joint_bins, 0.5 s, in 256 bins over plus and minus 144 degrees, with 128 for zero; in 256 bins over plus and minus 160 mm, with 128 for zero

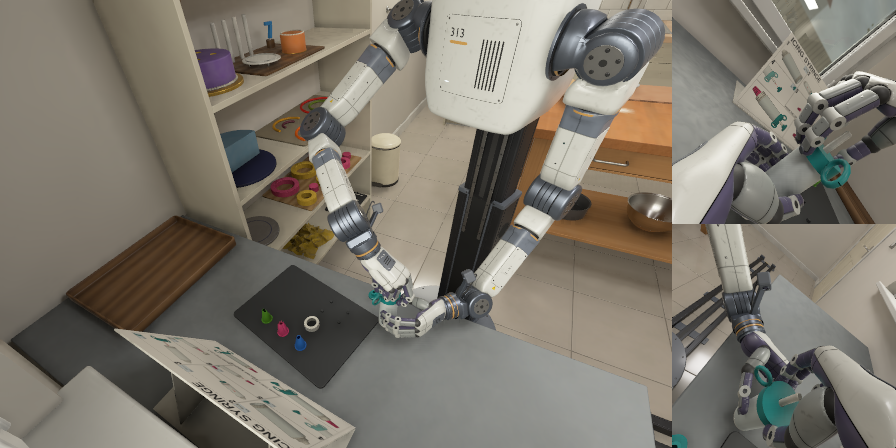R joints 49 15 -80 78 80 -56 -55, 436 66 136, 1 -3 -100, -29 96 -3, 45, tips 14 13 124, 24 74 125, 6 73 125, -9 40 60, -20 39 55. L joints -12 -3 -3 62 -35 44 112, 438 63 80, 47 -89 0, -88 -47 -3, 36, tips 15 -20 124, 21 -71 125, 4 -71 125, -12 -72 121, -27 -69 109. Torso joints 898. Camera 840 399 787, -47 -61 -64, -76 65 -6

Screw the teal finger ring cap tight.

115 130 135 141 83 127 187 82 128 128 128 128 128 128 128 128 128 128 128 127 128 128 126 128 128 128 128 128 128 128 57 128 128 128 128 128 128 128 128 128 128 128 128 128 128 128 128
